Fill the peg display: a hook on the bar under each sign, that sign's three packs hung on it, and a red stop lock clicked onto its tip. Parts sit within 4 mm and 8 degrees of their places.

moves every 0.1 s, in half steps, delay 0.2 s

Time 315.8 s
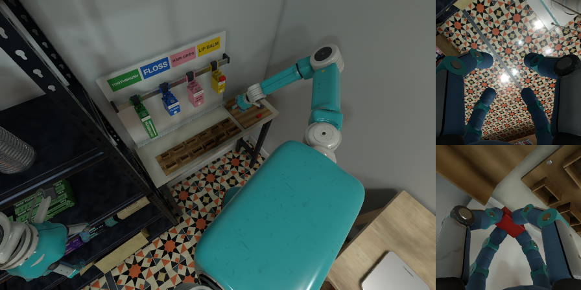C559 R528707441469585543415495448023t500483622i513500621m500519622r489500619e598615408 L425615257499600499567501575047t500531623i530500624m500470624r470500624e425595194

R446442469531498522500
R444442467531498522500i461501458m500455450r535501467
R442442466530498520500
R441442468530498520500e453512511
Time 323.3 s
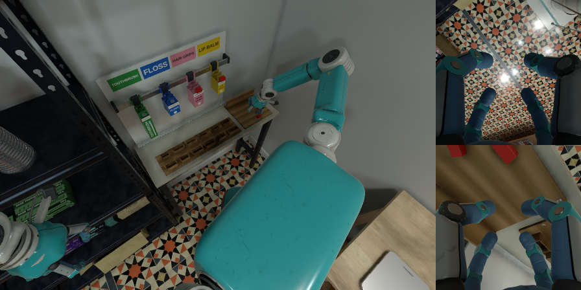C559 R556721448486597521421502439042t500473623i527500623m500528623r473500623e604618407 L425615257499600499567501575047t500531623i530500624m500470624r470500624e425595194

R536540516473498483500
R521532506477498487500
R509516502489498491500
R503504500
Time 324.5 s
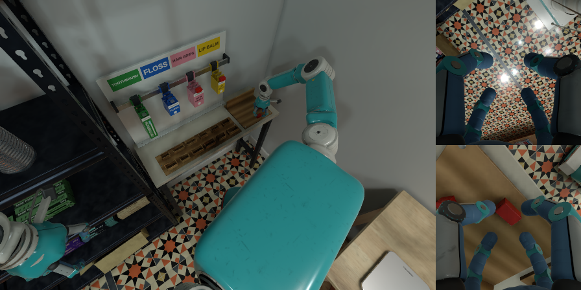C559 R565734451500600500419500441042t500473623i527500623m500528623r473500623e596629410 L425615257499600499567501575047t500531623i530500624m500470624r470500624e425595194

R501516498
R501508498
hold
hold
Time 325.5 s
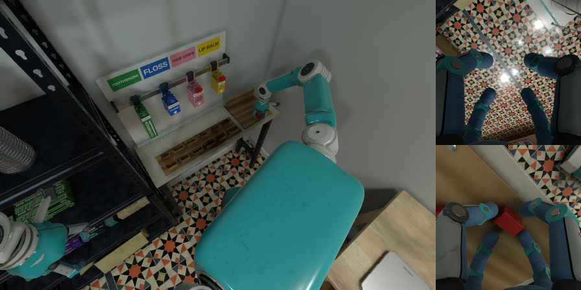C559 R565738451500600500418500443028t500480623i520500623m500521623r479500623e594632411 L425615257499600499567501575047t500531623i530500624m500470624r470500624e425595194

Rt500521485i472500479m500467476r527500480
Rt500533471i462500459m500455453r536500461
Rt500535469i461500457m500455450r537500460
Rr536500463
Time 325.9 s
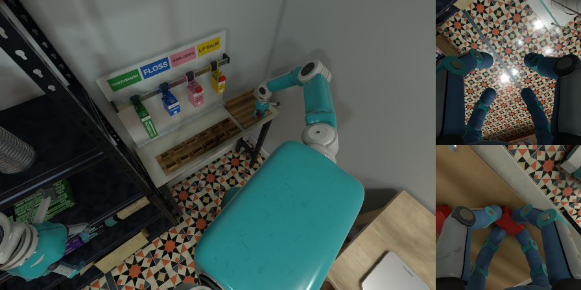C559 R565738451500600500418500443024t500482623i514500622m500519624r488500621e594632411 L425615257499600499567501575047t500531623i530500624m500470624r470500624e425595194

R501498498t500533471i462500459m500455452r535500465
hold
Rt500533472m500455451
hold
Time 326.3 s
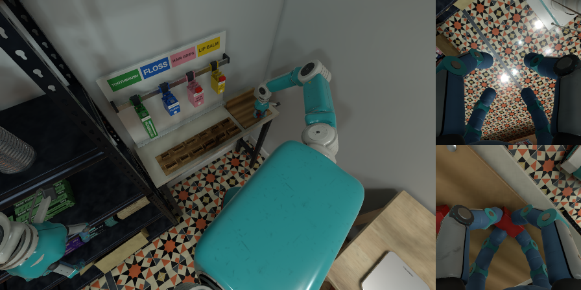C559 R565738451500600500418500443023t500483621i513500621m500519623r489500619e594632411 L425615257499600499567501575047t500531623i530500624m500470624r470500624e425595194

R500488500
R500470500
R492458494503500503500r535500467e507464498
R474454484511502506500e511456496
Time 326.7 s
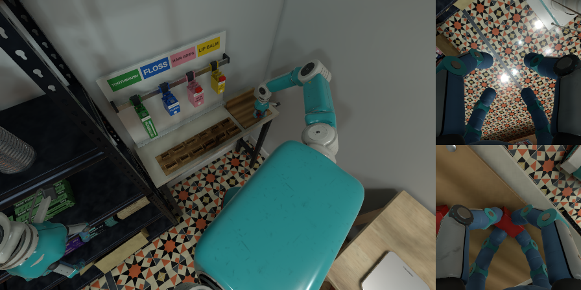C559 R565737451500600500418500443023t500483621i513500621m500519623r489500619e595630411 L425615258499600499567501575047t500531623i530500624m500470624r470500624e425595194

R453450475518502512500e518448491
R438446465525500517500e526450487
R426442461529500521500e526460487
R423440458531500522500t500533472i462500460m500455450e522472489
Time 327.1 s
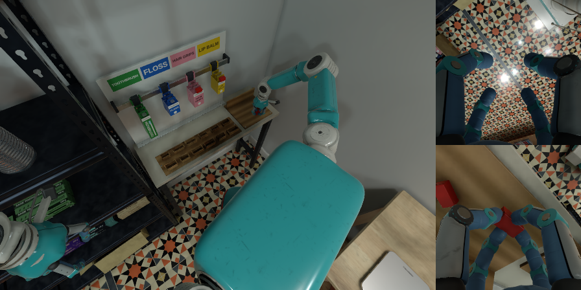C559 R559728449495600507417500444023t500483621i513500620m500519623r489500619e597623410 L425615258499600499567501575047t500531623i530500624m500470624r470500624e425595194

R420440459531500522500e511482493
R419442460531502522500e505494497
R419444460531502522500
R420444459531502522500m500455449r534500468
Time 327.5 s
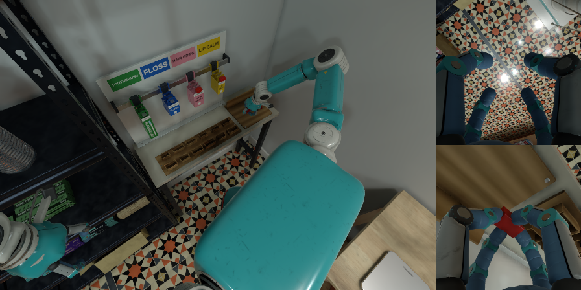C559 R540714439478592531418499443023t500483621i513500621m500519623r489500619e602615407 L425615257499600499567501575047t500531623i530500624m500470624r470500624e425595194

R418444459528500523500
R418444459528500523500
R418446459529500521500
R418448459528500520500
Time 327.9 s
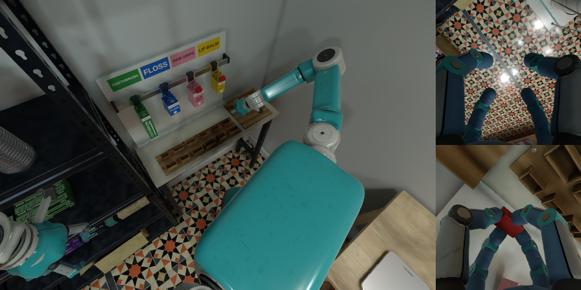C559 R521702430464579550418498443023t500483621i513500621m500519623r489500619e597618409 L425615257499600499567501575047t500531623i530500624m500470624r470500624e425595194

R417450456526500519500t500533471r534500469e426514515
R417452456526500519500e414516510
R416452458526500519500e412518506
R416452458526500519500e406524498
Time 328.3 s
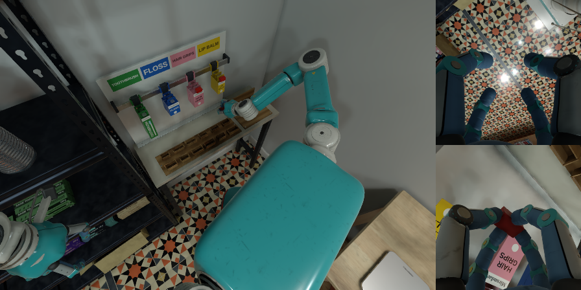C559 R505693423455563563418498443023t500483621i513500621m500519623r489500619e586621411 L425615258499600499567501575047t500531623i530500624m500470624r470500624e425595194

R414454456526500519500m500456448r534500470e403520493
R414456456525498520500
R414454456525500520500
R416454458528500520500
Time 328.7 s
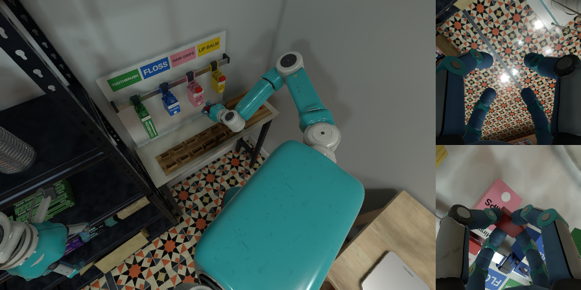C559 R486682413447543573418498443023t500483621i513500620m500519622r489500619e566625411 L425615258499600499567501575047t500531623i530500624m500470624r470500624e425595194

R419458457529500521500e407514466
R423462461529498521500
R437466467526498519500
R455472476521500515500i462500461m500456448r534500471
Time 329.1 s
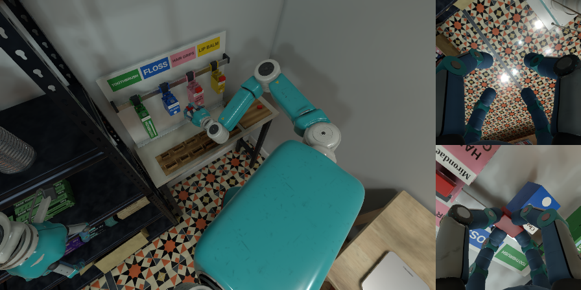C559 R467673404442519579419497442023t500483621i513500620m500518622r488500619e545629405 L425615258499600499567501575047t500531623i530500624m500470624r470500624e425595194

R474482484515500510500
hold
R498496499
hold
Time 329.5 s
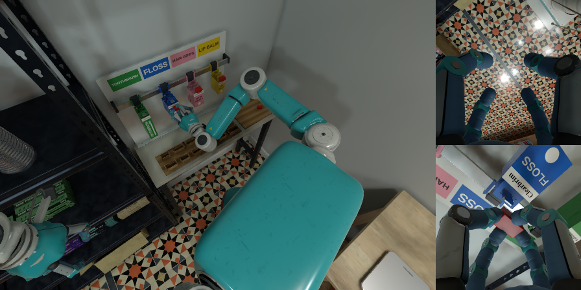C559 R456667399441499581419498441023t500483621i513500620m500518622r488500619e534632399 L425615257499600499567501575047t500531623i530500624m500470624r470500624e425596195

hold
R498502512
R494506523t500534471m500456447r534500472
R492506529
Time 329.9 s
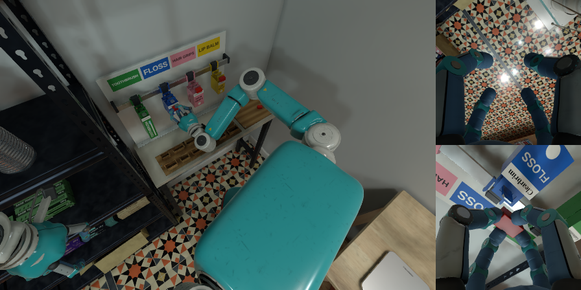C559 R456667399441499581419498441023t500483621i513500620m500518622r488500619e534632399 L425615258499600499567501575047t500531623i530500624m500470624r470500624e425596194

R491502526
R491500521
R490498515497502500500
R490496515
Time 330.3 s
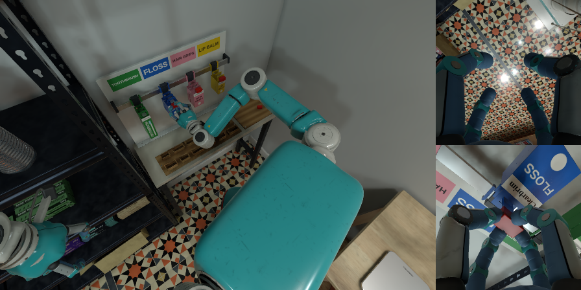C559 R454668405441499581419498441023t500483621i513500620m500518622r488500620e536633400 L425615258499600499567501575047t500531623i530500624m500470624r470500624e425596194

R489498514500500500500i463500462m500456446e498496499
R489498517e498496499
R489498517e500494500
R485498524
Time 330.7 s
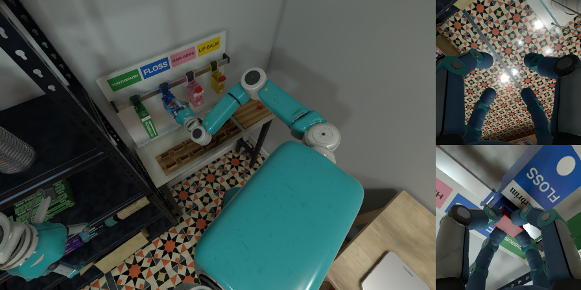C559 R451668408442500581419497442022t500483621i513500620m500518622r488500620e535632399 L425615257499600499567501575047t500531623i530500624m500470624r470500624e425595194

R483496527i463500464
R485496524t500533473i462500459m500456455r537500460
R489496520
R496496512
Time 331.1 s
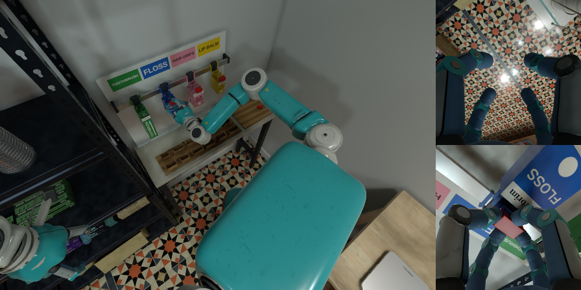C559 R451668409441500581419497441022t500483621i512500620m500518621r488500620e535632399 L426614256499600500567501575047t500531623i530500624m500470624r470500624e425595194

R500496503
R503496500
R505498497
hold
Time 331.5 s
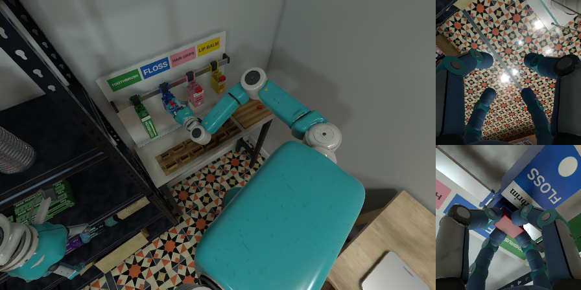C559 R451668409441500581419497441023t500483621i513500620m500518622r489500619e535632399 L425615257499600499567501575047t500531623i530500624m500470624r470500624e425595194

hold
R504498495
R505498494
hold
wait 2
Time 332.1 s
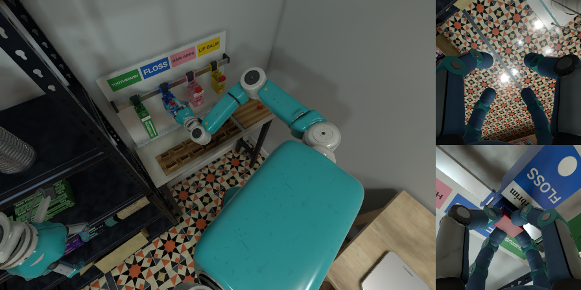C559 R451668408442500581419497442023t500483621i513500620m500519622r489500619e535632399 L425615258499600499567501575047t500531623i530500624m500470624r470500624e425595194

R503496497
hold
hold
hold
R501496498
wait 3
Rt500525483i469500474m500463471r529500475
R503498497t500508496i489500494m500487494r510500494
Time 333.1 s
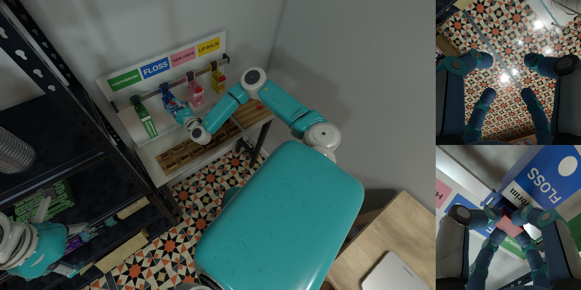C559 R451668408442500581419497442023t500483621i513500620m500519622r489500619e535632399 L425615258499600499567501575047t500531623i530500624m500470624r470500624e425595194

R504500495t500499500i501500500m500501500r500500501
Rt500498500i501500500m500502500r499500500
Rt500497500i502500500m500502500r498500500
Rt500496500i504500500m500503500r496500500
Rt500493501i511500501m500506500r489500501
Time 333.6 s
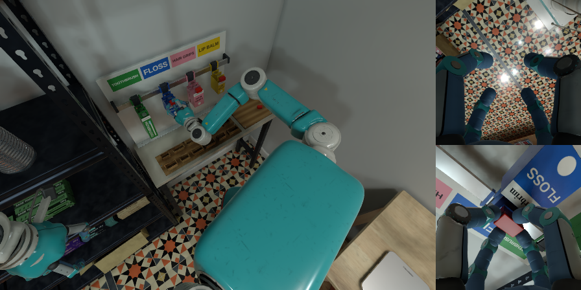C559 R452668408441500581419497442029t500480621i515500621m500522623r486500620e535632399 L425615258499600499567501575047t500531623i530500624m500470624r470500624e425595194

Rt500495501i510500502m500505500r488500502
Rt500497501i508500502r491500502
Rt500499501r495500502
hold
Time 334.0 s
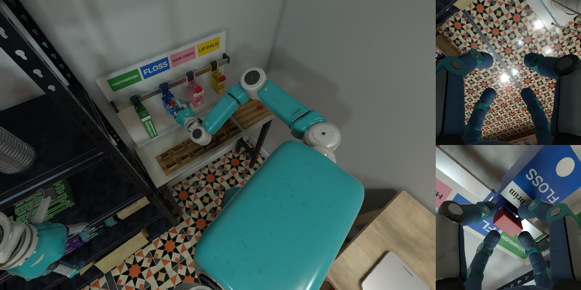C559 R452668408441500581419497442040t500473622i525500622m500527623r475500622e535633399 L425615258499600499567501575047t500531623i530500624m500470624r470500624e425595194

Ri502500500
Rt500499500
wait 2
R514496483
R525498472
R536502478496500499500
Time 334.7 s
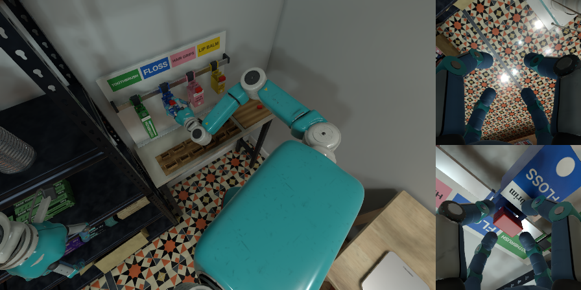C559 R452668408441500581419497442042t500472623i528500623m500527623r473500623e535632399 L425615257499600499567501575047t500531623i530500624m500470624r470500624e425595194

R548508492490500497500
R569516510482502493500
R585526522475502493500e572486538
R594530530471502492500
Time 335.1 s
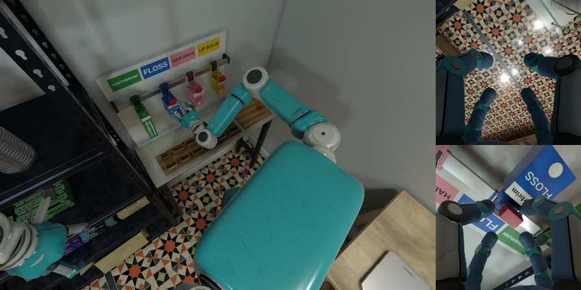C559 R461670404442506581419495442042t500472623i528500623m500527623r473500623e542633403 L425615257499600499567501575047t500531623i530500624m500470624r470500624e425595194

R597530533470502489500
R596532534470502489500
R595534536469504490500e603480519
R593536537468504489500e601472509
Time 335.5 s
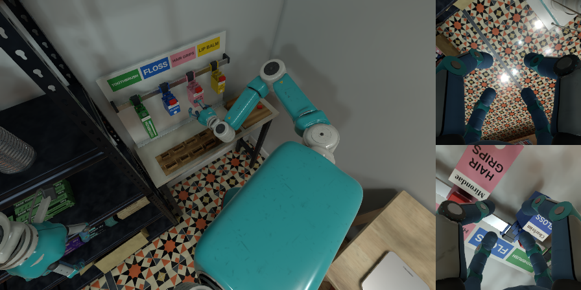C559 R478677410443524579418490444042t500472623i528500623m500527623r473500623e557630409 L425615257499600499567501575047t500531623i530500624m500470624r470500624e425596195

R591538537469504488500
R588542541469504488500
R586544544469506488500
R583544547469506488500
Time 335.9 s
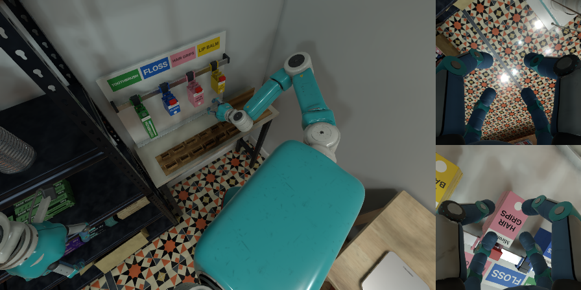C559 R499686418448546572415484449042t500472623i528500623m500527623r473500623e580625412 L425615257499600499567501575047t500531623i530500624m500470624r470500624e425595194

R579546549467506486500
R578548553469508485500
R574548558469508485500
R573548559470508486500
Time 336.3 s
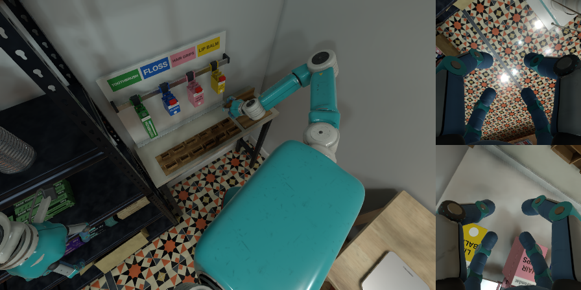C559 R519698429458569559411481459042t500472623i528500623m500527623r473500623e602619408 L425615257499600499567501575047t500531623i530500624m500470624r470500624e425595194

R573546562470508486500e515484491
R575542563471508484500
R575536563471508484500
R576536565471508484500
